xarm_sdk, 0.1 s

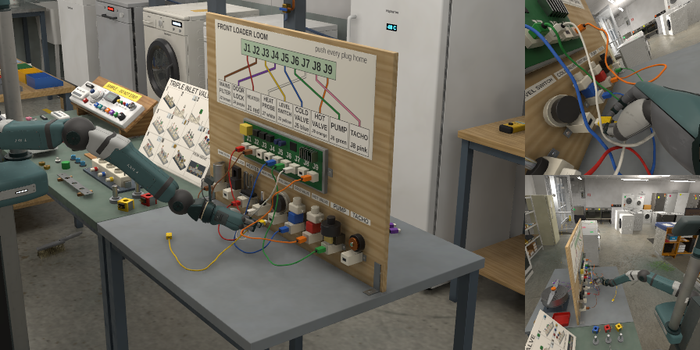R 612 657 74, 5 92 -38, 100 -7 -6, 5, tips 15 32 124, 16 59 125, 7 44 63. Base. Camera 2431 -574 995, -78 53 -33, 57 82 -1
arm.set_servo_cartesian([612.4, 656.5, 74.3, -171.8, -67.3, 78.3])
arm.set_gripper_position(43)
arm.move_thumb(14.9, 32.0, 124.4)
arm.move_index(16.3, 59.3, 125.2)
arm.move_middle(6.8, 44.3, 63.3)
base.move(0.0, 0.0, 0.0)

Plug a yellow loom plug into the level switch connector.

arm.set_servo_cartesian([612.8, 657.7, 74.7, -172.0, -67.5, 78.5])
arm.set_gripper_position(0)
arm.move_thumb(16.9, 47.9, 119.5)
arm.move_index(18.6, 43.9, 119.3)
arm.move_middle(6.7, 44.3, 63.2)
